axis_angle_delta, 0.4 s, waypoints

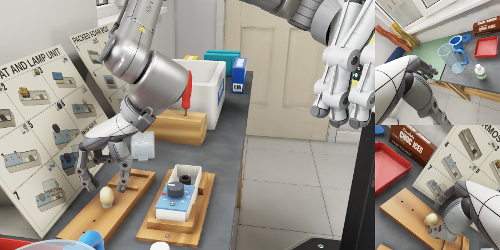R 718 -153 66, 0 0 -100, 71 -71 0, 37, tips 14 24 134, 25 77 135, 7 77 135, -11 43 71. L 618 270 339, 0 0 -100, -100 0 0, 104, tips 9 10 133, 25 -112 135, 6 -113 135, -11 -113 131. Base. Camera 947 449 443, -52 -76 -38, -82 57 0

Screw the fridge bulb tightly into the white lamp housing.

right position: 0.0 0.0 -1.6; rotation: 0.29 -0.95 -0.11 0.1; gripper: 3.8; thumb: 0.0 0.0 0.0; index: 0.0 0.0 0.0; middle: 0.0 0.1 0.1; ring: 0.0 0.0 0.0
left position: 0.0 0.0 0.0; rotation: 0.56 -0.83 -0.06 0.1
base: 0.0 0.0 0.0
